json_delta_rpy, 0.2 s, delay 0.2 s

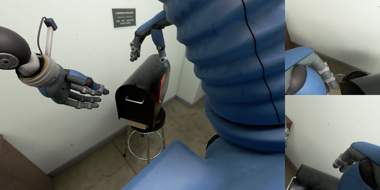R 518 -459 1280, -1 -1 -100, 95 31 -1, 154, tips 26 -17 196, 37 167 199, 7 168 200, -22 168 194. L 535 -187 1191, -16 -78 -61, -74 -32 59, 35, tips 27 -43 198, 37 -102 200, 7 -105 200, -22 -105 194. Camera 87 -58 1502, 61 -52 -60, -64 -77 0

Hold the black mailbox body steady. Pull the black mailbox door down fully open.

{"right": {"position": {"x": 3.1, "y": 17.3, "z": -12.7}, "rotation": {"roll": 0.0, "pitch": 0.2, "yaw": 2.5}}, "left": {"position": {"x": -6.9, "y": -10.6, "z": -17.3}, "rotation": {"roll": -5.4, "pitch": 3.9, "yaw": 4.1}, "grip": 0.17, "thumb": {"thumb_x": -0.9, "thumb_y": -1.4, "thumb_z": -0.5}, "index": {"index_x": 0.0, "index_y": -1.7, "index_z": -0.1}, "middle": {"middle_x": 0.0, "middle_y": 0.6, "middle_z": -0.1}}}
